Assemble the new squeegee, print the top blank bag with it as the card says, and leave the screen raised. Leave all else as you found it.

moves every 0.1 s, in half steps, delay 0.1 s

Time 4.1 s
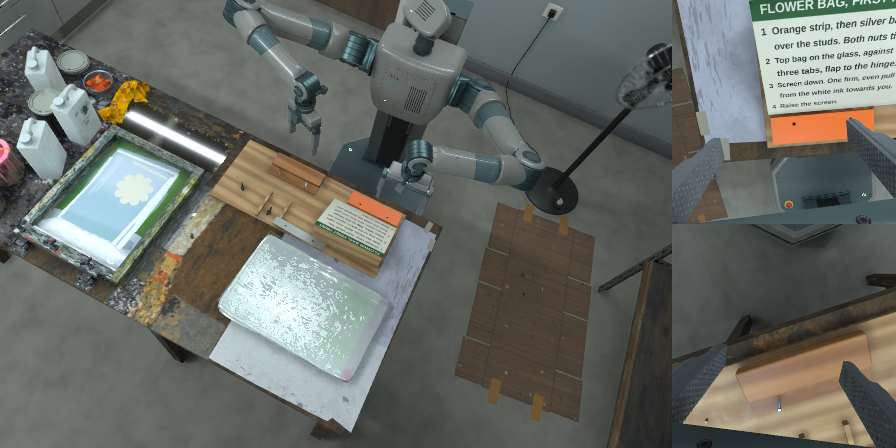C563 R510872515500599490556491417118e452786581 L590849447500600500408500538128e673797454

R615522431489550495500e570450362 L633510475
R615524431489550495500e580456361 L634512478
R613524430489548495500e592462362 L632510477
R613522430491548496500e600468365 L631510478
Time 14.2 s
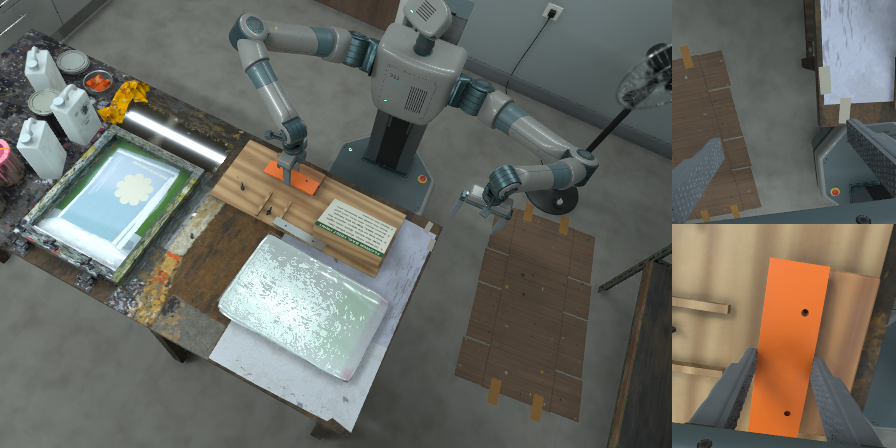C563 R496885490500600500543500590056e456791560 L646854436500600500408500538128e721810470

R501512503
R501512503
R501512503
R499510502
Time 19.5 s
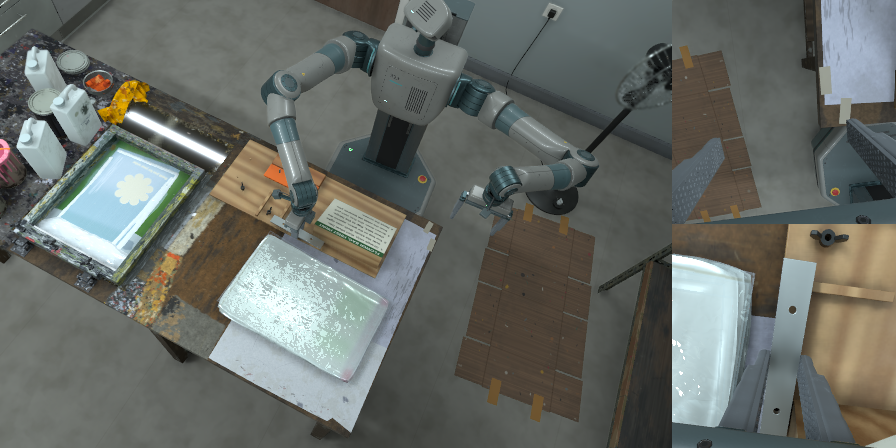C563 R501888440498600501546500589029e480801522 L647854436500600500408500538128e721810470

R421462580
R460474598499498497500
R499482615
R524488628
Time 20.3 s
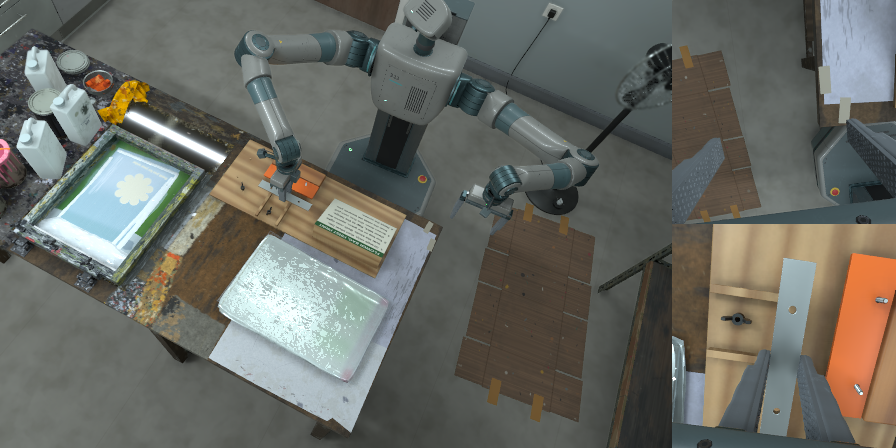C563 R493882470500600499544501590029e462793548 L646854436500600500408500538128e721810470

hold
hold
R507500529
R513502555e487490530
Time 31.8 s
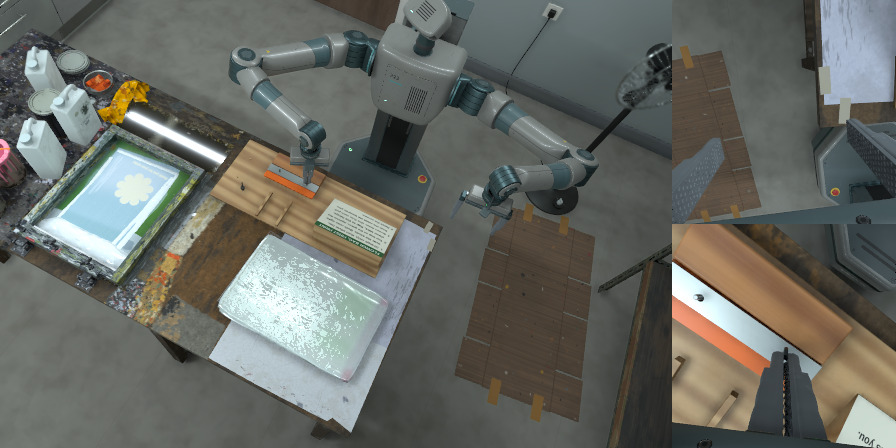C563 R511884487500600500600500503003e454813550 L646854436500600500408500538128e720810470

hold
R499504497
R497504498
R496502499
R494502501
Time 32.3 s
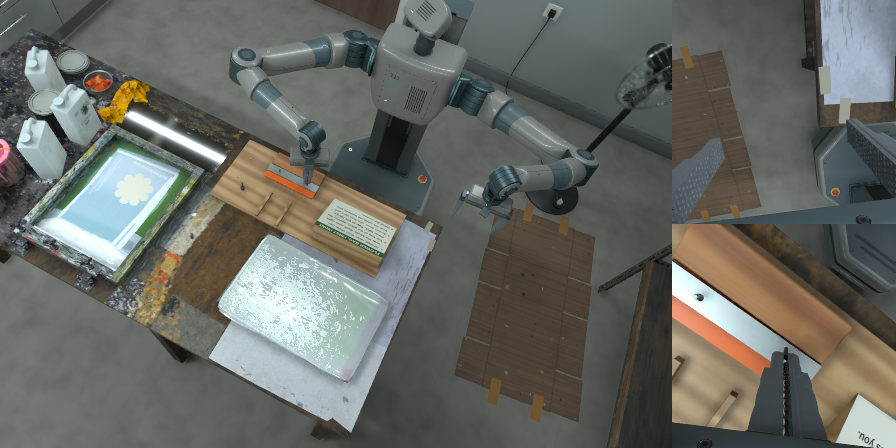C563 R511884487500600501600500503003e454813550 L646854436500600500408500538128e721810470

R493504503
R494504505
R495502507
R497504508
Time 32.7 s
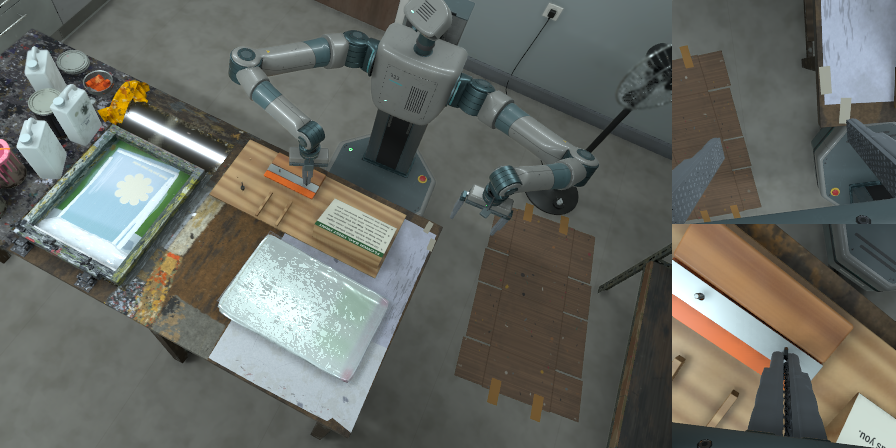C563 R510884486501600500600499503003e453814551 L647854436500600500408500538128e721810470

R499504509
R500504510
R502504511
R501502503
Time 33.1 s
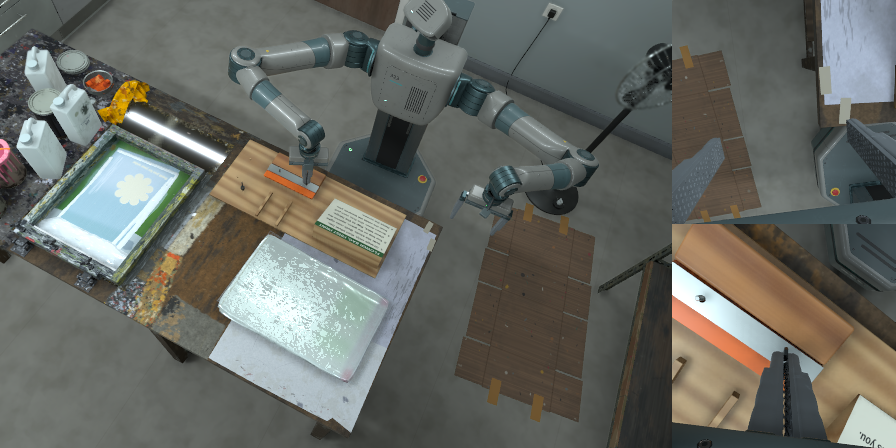C563 R510884487500600500600500503003e453814551 L646854436500600500408500538128e721810470

hold
R498500499
R500502500497500501500
R500504500
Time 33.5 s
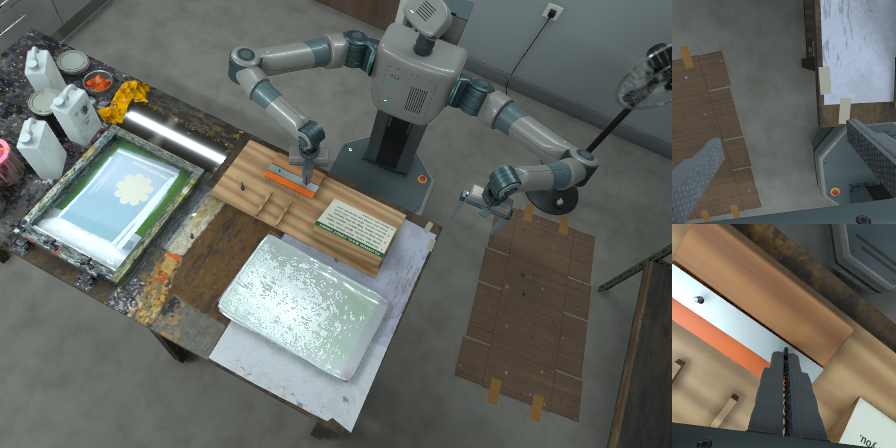C563 R510885487500600500600500503003e453814551 L646854436500600500408500538128e721810470

R500506500
R500506500498500499500
hold
R499504502
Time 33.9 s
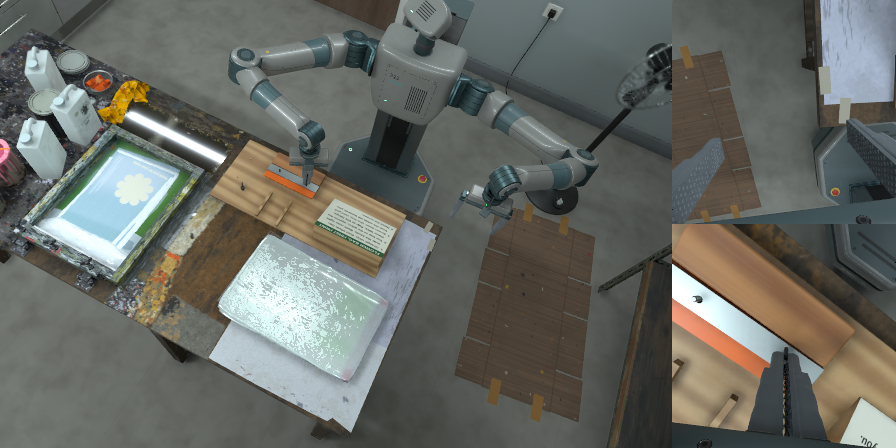C563 R510886487500600499600500503003e453815551 L646854436500600500408500538128e721810470

R500504500
R500506500
R501506503
R501508503498500499500
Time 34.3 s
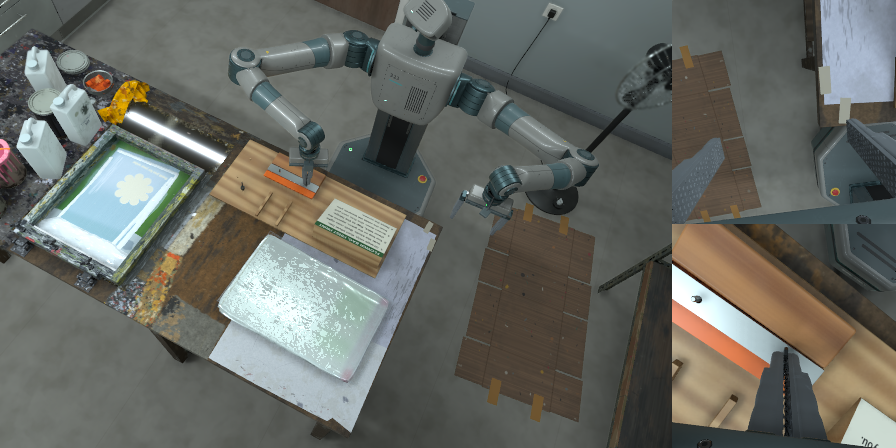C563 R510886487500600499600500503003e453815551 L646854436500600500408500538128e721810470

R501506503
R501504503501500498500
hold
hold
R499498502500500500500
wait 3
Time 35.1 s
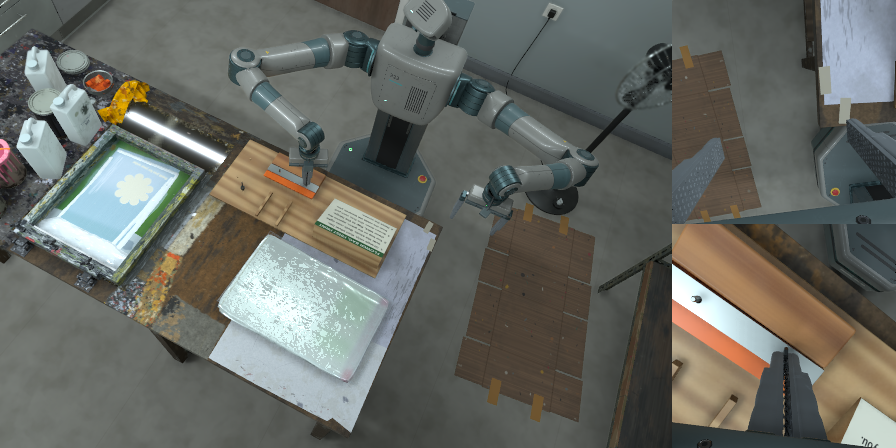C563 R510886487501600500600499503003e453815551 L646854436500600500408500538128e721810470

hold
hold
hold
R501498503501500503500
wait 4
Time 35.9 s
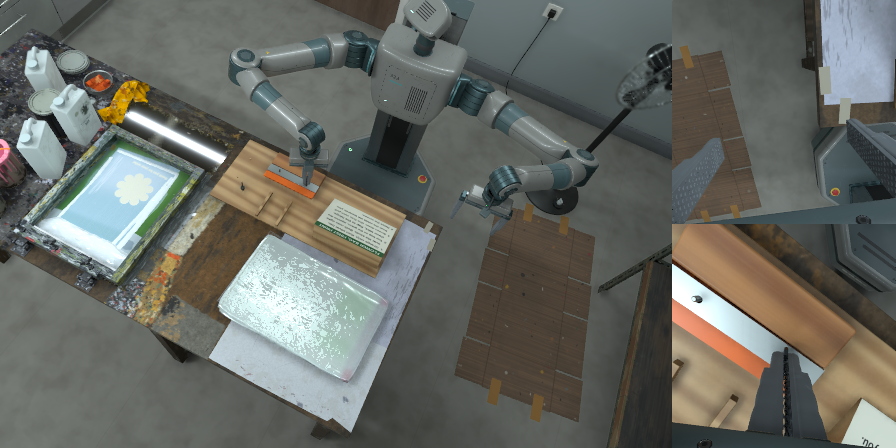C563 R510886487500600500600500503003e453815550 L646854436500600500408500538128e721810470

R501498503500538500500
R501498503500578500500
R501498503500608500500e502494497
R499498502500614500500
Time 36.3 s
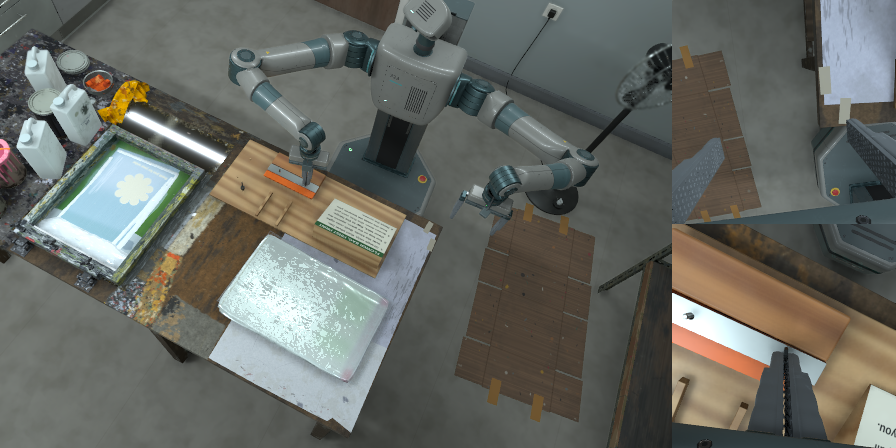C563 R510886487499600500595500469003e454814550 L646854436500600500408500538128e721810470

R499498502500616500500e504486498
R499498502500616500500
R499498502500618500500
R499498502500618500500e503488499
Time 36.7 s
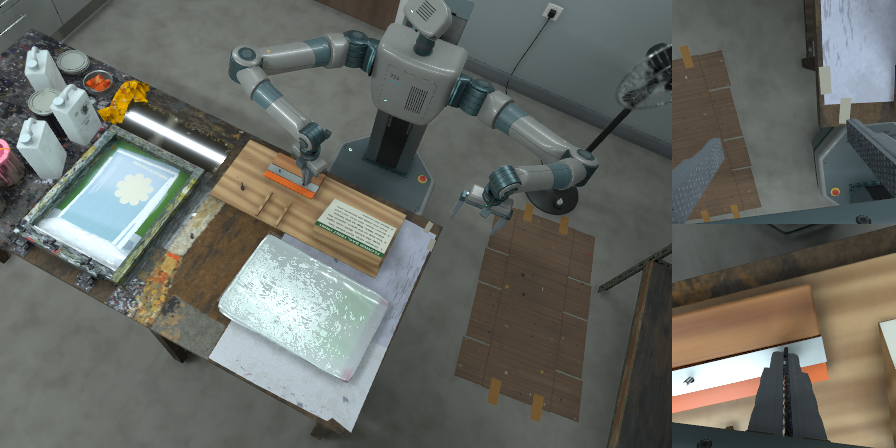C563 R510886487500600500553501415003e454812550 L646854436500600500408500538128e721810470

R498498503500618500500
R498498503500616500500
R499498504500616500500
R499498504500610500500e503488499
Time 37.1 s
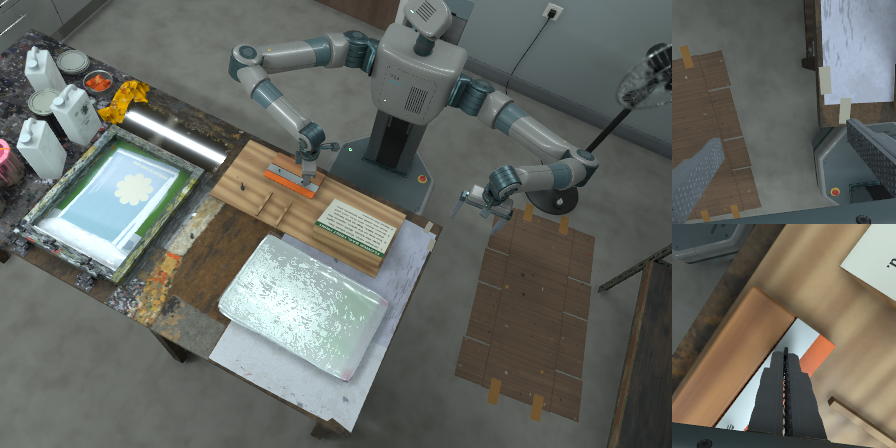C563 R510886487500600501486501401003e454810550 L646854436500600500408500538128e721810470

R501498503500578500500
R501498503500542500539
hold
hold
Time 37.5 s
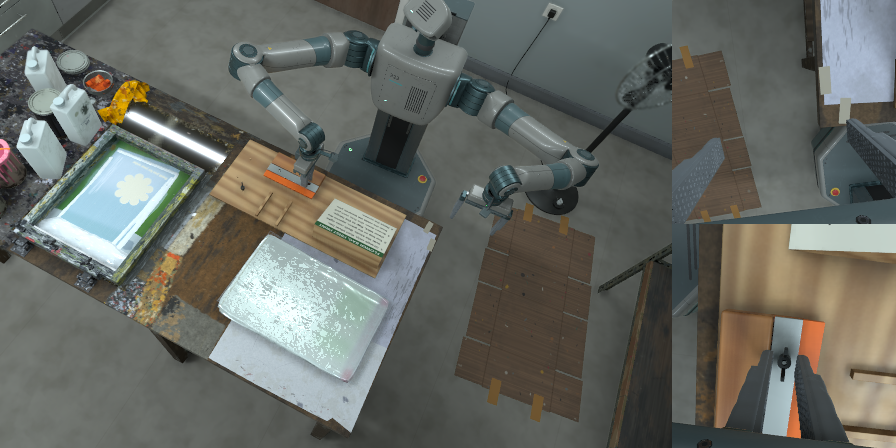C563 R510886487500600501453501412042e455809550 L646854436500600500408500538128e721810470

hold
R499498502500492500500
R499498502500454500500
R499498502500408500500
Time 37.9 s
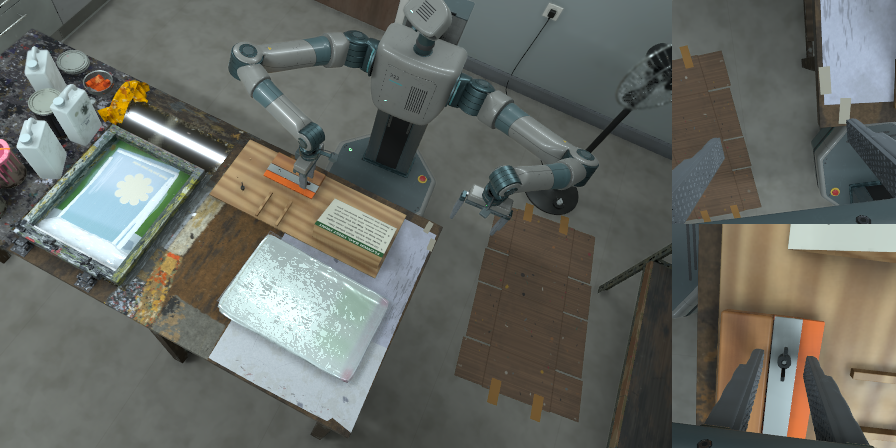C563 R510886487500600501459501409042e455809550 L646854436500600500408500538128e721810470

R501500503498376499500e499512497
R501500503500364500500
R501500503500360500500
R499498502500360500500
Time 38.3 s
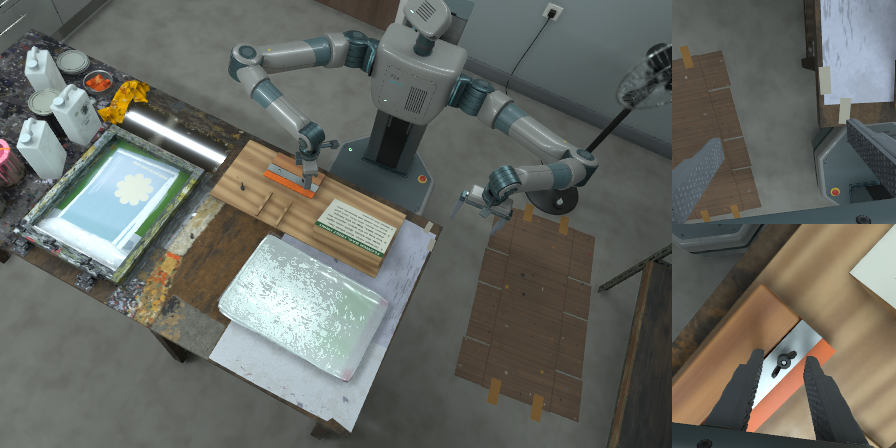C563 R510886487500600500534501406042e454811550 L646854436500600500408500538128e721810470

R499498502500360500500e497518498
R499498502500360500500
R501498503500360500500e499510497
R501498503500360500500
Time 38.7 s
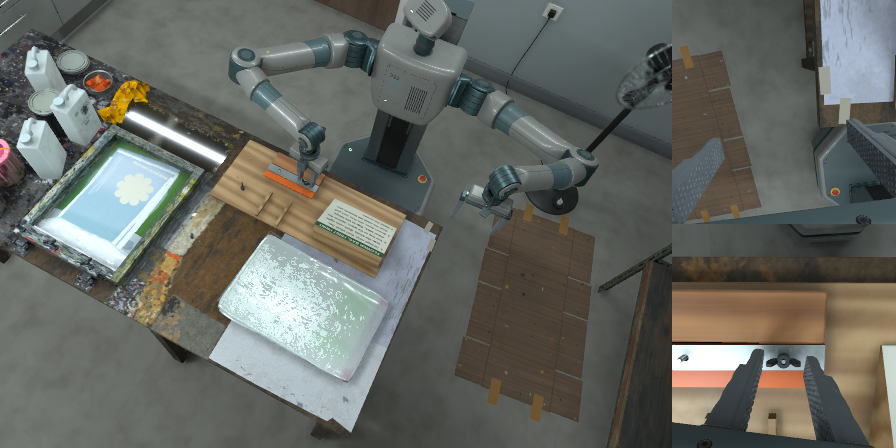C563 R510886487500600500593500462042e454814550 L646854436500600500408500538128e721810470

R501498503500360500500
R502498501500368500500e501510496
R499500502500406500500
R499498502500450500500
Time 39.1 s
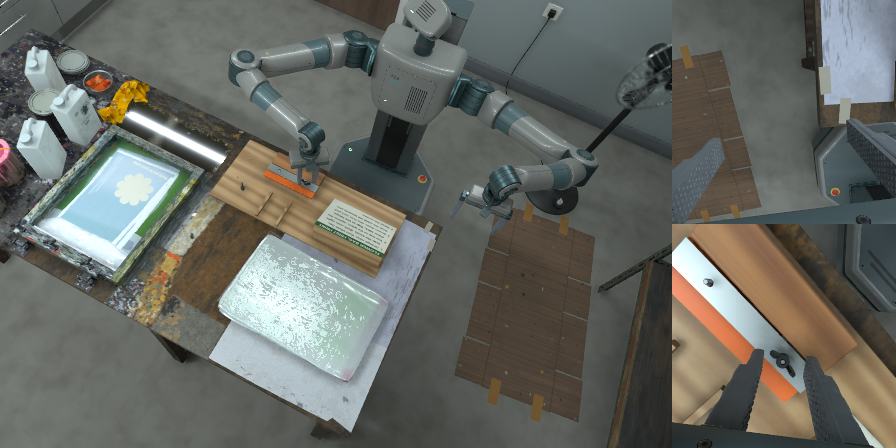C563 R510886487500600500593500537042e453816550 L646854436500600500408500538128e721810470

hold
hold
hold
R500500500500500500460
